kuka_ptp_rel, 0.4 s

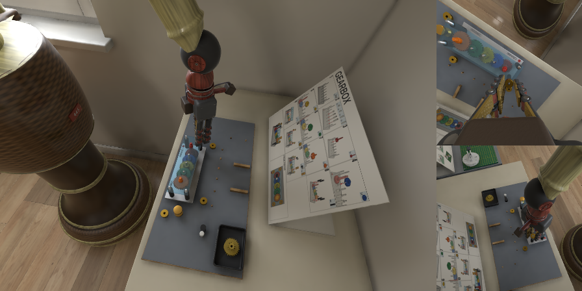R joints 3 30 39 82 0 29 146, 605 -32 96, -1 0 -100, -51 86 1, 22. Torso joints 351. Base. Camera 661 -419 606, 0 57 -82, 99 8 6

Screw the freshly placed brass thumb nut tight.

PTP_REL {A1 0.02, A2 -0.25, A3 0.07, A4 0.18, A5 -0.18, A6 -0.03, A7 -45.76}
GRIP(34.9)
